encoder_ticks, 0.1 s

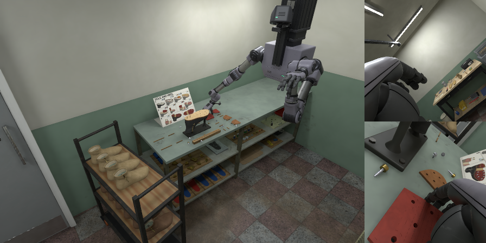R joints -14 43 39 128 -29 -92, 194 -623 16, 2 0 -100, 100 -8 2, 96, tips 15 -14 122, 26 108 123, 5 108 124, -16 107 121, -39 99 105. L joints 44 12 138 1 -105 0, 513 339 733, 63 20 -75, -77 -1 -64, 96, tips 15 12 123, 26 -105 124, 5 -106 125, -16 -106 122, -40 -102 103. Torso joints 718. Base. Camera 1507 904 1232, -46 -71 -54, -83 56 -3
1891,2540,2497,3506,1715,996,96,15,-14,122,26,108,123,5,108,124,-16,107,121,-39,99,105,2547,2188,3618,2054,852,2051,96,15,12,123,26,-105,124,5,-106,125,-16,-106,122,-40,-102,103,718,0,0,2048

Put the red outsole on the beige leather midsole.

1858,2551,2551,3500,1739,1032,93,15,12,127,25,94,127,5,100,125,-16,104,122,-40,99,105,2548,2187,3619,2054,852,2051,96,15,12,123,26,-105,124,5,-106,125,-16,-106,122,-40,-102,103,718,0,0,2048
